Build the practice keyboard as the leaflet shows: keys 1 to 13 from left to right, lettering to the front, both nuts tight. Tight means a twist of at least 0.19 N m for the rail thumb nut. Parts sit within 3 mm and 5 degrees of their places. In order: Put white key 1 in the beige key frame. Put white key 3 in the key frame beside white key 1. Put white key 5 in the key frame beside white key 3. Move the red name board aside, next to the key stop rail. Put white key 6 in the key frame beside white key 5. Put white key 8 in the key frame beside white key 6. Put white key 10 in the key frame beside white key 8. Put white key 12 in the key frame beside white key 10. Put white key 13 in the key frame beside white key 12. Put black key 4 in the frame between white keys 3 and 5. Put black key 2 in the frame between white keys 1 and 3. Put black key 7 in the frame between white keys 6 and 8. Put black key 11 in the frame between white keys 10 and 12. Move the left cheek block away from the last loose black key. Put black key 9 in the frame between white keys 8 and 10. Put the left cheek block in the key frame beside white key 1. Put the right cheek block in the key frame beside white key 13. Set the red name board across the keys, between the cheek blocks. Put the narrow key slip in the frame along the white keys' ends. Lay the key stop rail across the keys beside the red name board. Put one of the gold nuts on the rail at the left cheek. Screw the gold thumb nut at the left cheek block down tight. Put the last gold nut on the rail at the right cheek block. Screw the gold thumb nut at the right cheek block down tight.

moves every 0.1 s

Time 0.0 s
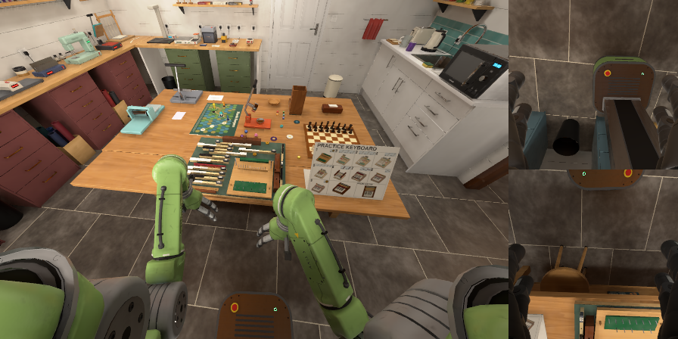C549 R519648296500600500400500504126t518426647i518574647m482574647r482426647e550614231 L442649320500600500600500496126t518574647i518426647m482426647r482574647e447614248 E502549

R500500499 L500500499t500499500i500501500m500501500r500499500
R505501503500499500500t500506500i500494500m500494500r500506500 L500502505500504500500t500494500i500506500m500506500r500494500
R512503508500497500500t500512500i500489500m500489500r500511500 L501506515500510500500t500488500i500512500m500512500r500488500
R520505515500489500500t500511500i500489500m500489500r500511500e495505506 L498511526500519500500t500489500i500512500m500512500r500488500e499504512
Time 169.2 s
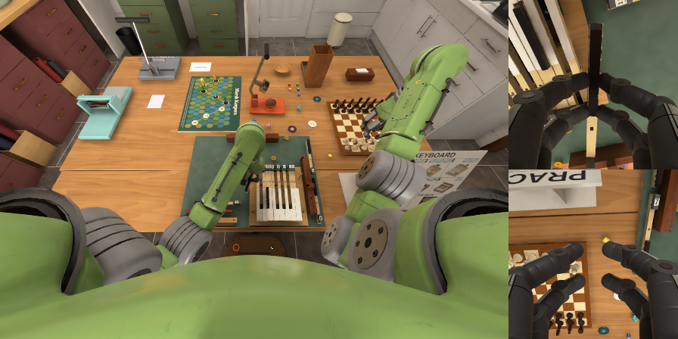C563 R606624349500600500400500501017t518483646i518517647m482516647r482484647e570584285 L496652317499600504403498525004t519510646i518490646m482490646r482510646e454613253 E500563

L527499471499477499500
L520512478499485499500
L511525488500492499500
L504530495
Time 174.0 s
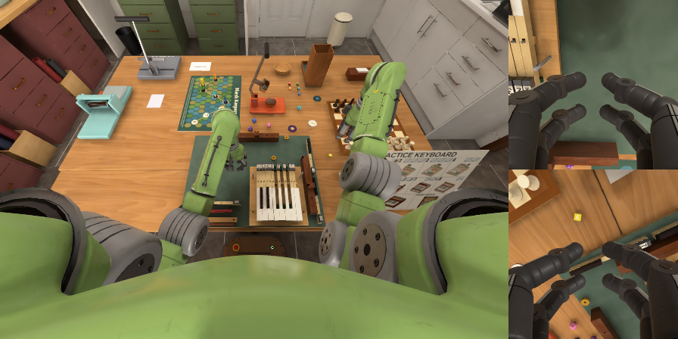C563 R588641360500600499463499407017t518483646i518517647m482517647r482484647e562589288 L474656333501600500400501499014t518515647i518485647m482485647r482515647e453612261 E500563

R485516507501460500500 L471496523
R486516506500461500500 L479501516
R486515505500460500500 L487506509
R486516505501460500500 L494505503
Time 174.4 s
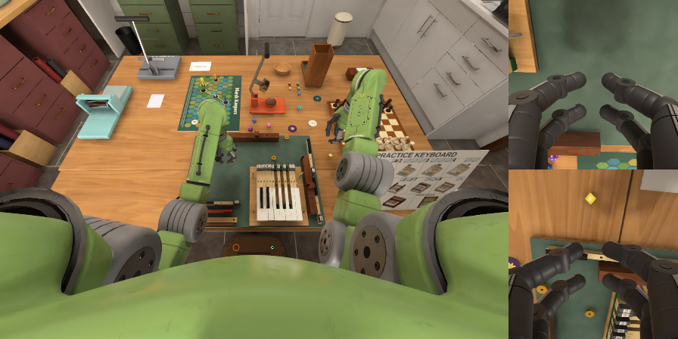C563 R582649363500600499520499402017t518483646i518517647m482517647r482484647e560590289 L465656340500600500400500499014t518515647i518485647m482485647r482515647e452612267 E500563

R486516505501460500500
R486516505501460500500 L500499499
R486516505501460500500 L500500499500500500500
R486518505500460500500
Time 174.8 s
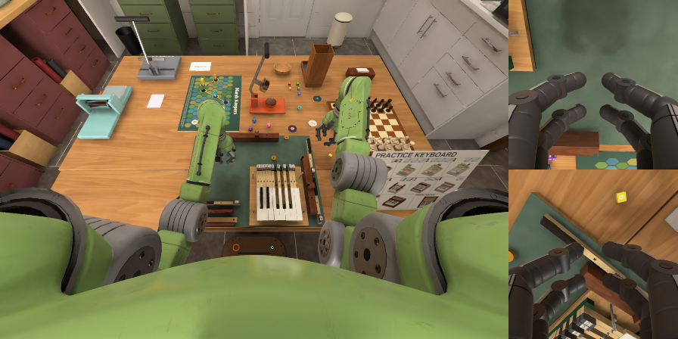C563 R577656365500600500571500430017t518483646i518517647m482517647r482484647e558592291 L465657341500600500400500499014t518515647i518485647m482485647r482515647e452613267 E500563

R486517505500460500500
R488514504501461500500
R491511503501463500500
R492511502500471500500
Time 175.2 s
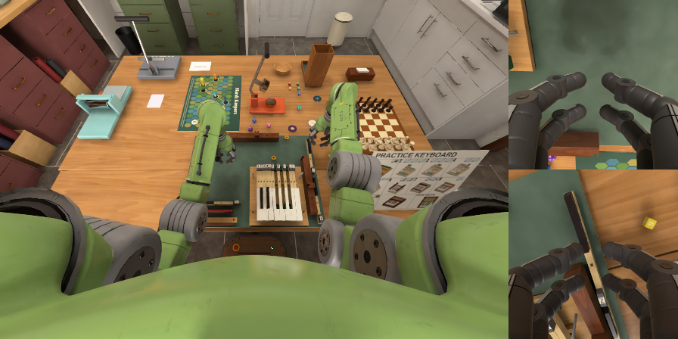C563 R572662367500600500596500473017t518483646i518517647m482517647r482484647e556593292 L465657341500600500400500499014t518515647i518485647m482485647r482515647e452613267 E500563

R492512502500481500500
R492515502501490500500
R493515501
R496509500
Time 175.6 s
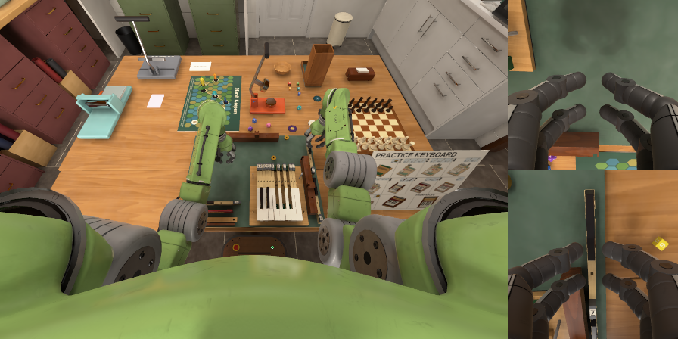C563 R569669369501600500600499498017t518483646i518517647m482517647r482484647e555595293 L465657341500600500400500499014t518515647i518485647m482485647r482515647e452613267 E500563

Re500529500
R500499499
hold
hold
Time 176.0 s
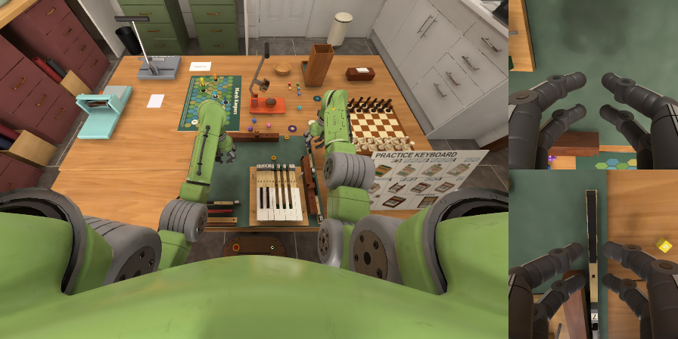C563 R569669369500600500600500497017t518483646i518517647m482517647r482484647e555595293 L465657341500600500400500499014t518515647i518485647m482485647r482515647e452613267 E500563

hold
R500506501
R499512502
R499515501
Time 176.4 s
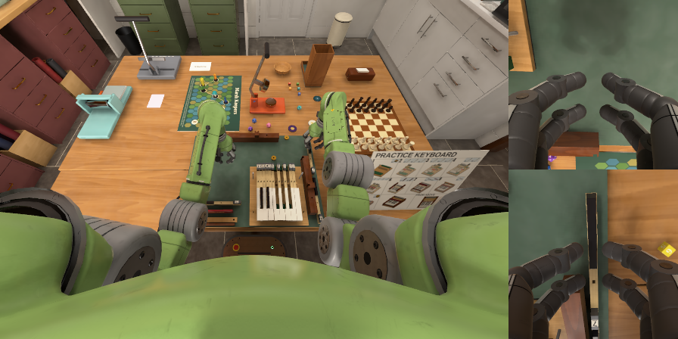C563 R568673370500600500600500497017t518483646i518517647m482517647r482484647e555596294 L465657341500600500400500499014t518515647i518485647m482485647r482515647e452613267 E500563

R499514500500500501500
R500512499
R500511499500500500500
R500511499
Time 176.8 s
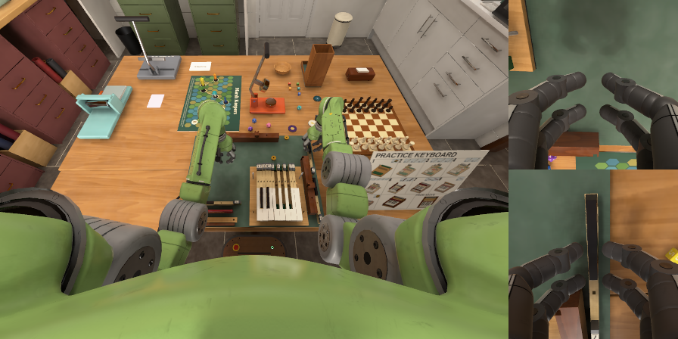C563 R569678370500600499600500497017t518483646i518517647m482517647r482484647e555599296 L465657341500600500400500499014t518515647i518485647m482485647r482515647e452613267 E500563

R499509499
R499505499
hold
hold
Rt500502501i500497500m500497500r500503500
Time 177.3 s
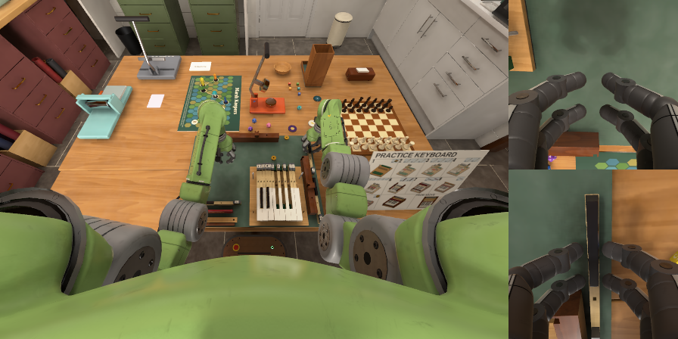C563 R568681370500600500600500497017t518483646i518517647m482517647r482484647e555600296 L465657341500600500400500499014t518515647i518485647m482485647r482515647e452613267 E500563

Rt500504501i500495500m500495500r500505500
Rt500504500i500495500m500495500r500505500
Rt500506500i500494500m500495500r500505500
Rt500506500i500494500m500495500r500505500
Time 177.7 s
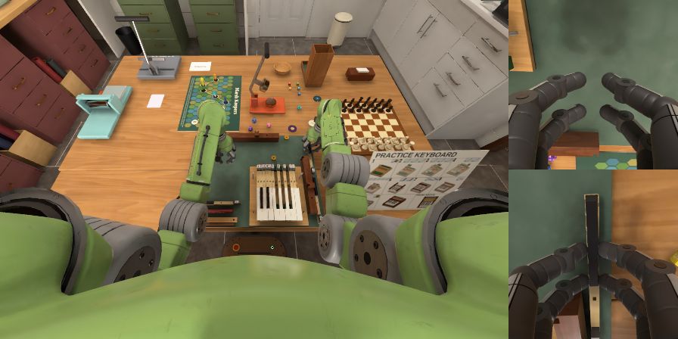C563 R568681370500600500600500497008t518488647i518512647m482512647r482488647e555600296 L465657341500600500400500499014t518515647i518485647m482485647r482515647e452613267 E500563

Ri500499500m500499500r500501500
Rt500505497i500490496m500490496r500509496
Rt500511493i500481490m500481491r500518491
Rt500516490i500473485m500474486r500525486
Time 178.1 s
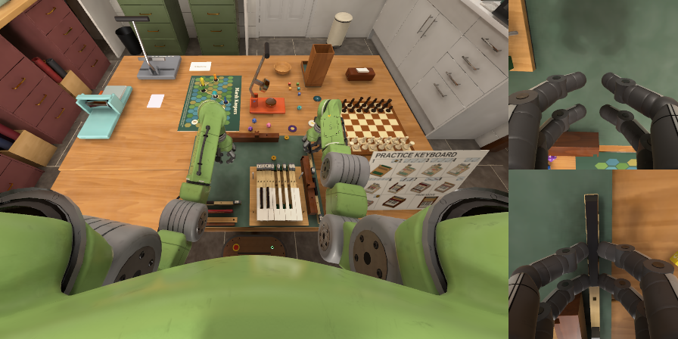C563 R568681370500600500600500497005t518490646i518510647m482511647r482490646e555600296 L465657341500600500400500499014t518515647i518485647m482485647r482515647e452613267 E500563

Ri500475486m500476487r500524487
Rt500516492i500476487
Rr500523488
hold
R500497499
R500489499e500500499
